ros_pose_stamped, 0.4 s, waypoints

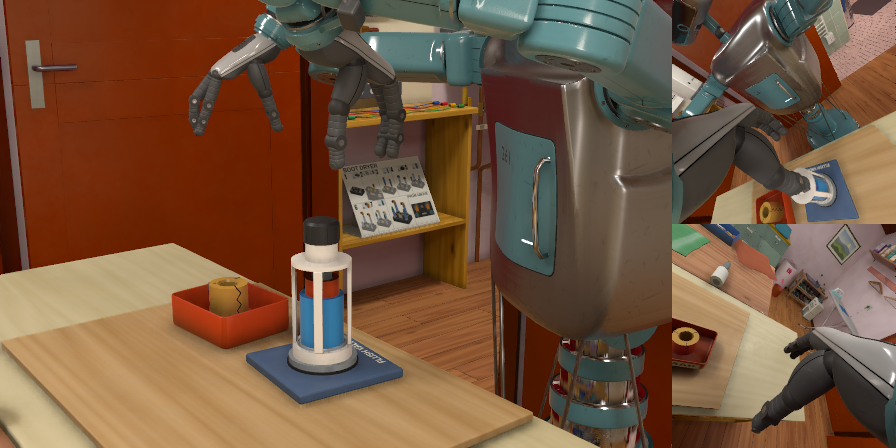R 526 -182 260, 0 0 -100, 100 0 0, 96, tips 15 -12 123, 21 106 124, 4 106 125. L 438 231 287, 0 0 -100, 80 60 0, 72, tips 15 -3 125, 21 -90 125, 4 -90 125. Base. Camera 670 1128 447, -21 -94 -25, -98 22 -1
right_pose: {position: {x: 0.5263, y: -0.1819, z: 0.2601}, orientation: {x: -0.707, y: -0.707, z: 0.000, w: 0.000}}
right_gripper: {position: 0.0960}
right_thumb: {thumb_x: 0.0150, thumb_y: -0.0120, thumb_z: 0.1231}
right_index: {index_x: 0.0212, index_y: 0.1056, index_z: 0.1243}
right_middle: {middle_x: 0.0040, middle_y: 0.1063, middle_z: 0.1253}
left_pose: {position: {x: 0.4375, y: 0.2310, z: 0.2868}, orientation: {x: 0.446, y: 0.895, z: 0.002, w: 0.000}}
left_gripper: {position: 0.0720}
left_thumb: {thumb_x: 0.0154, thumb_y: -0.0033, thumb_z: 0.1247}
left_index: {index_x: 0.0210, index_y: -0.0902, index_z: 0.1253}
left_middle: {middle_x: 0.0042, middle_y: -0.0903, middle_z: 0.1254}
base: {forward: 0.0000, left: 0.0000, turn_left: 0.000}

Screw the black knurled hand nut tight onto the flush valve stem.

finished: true
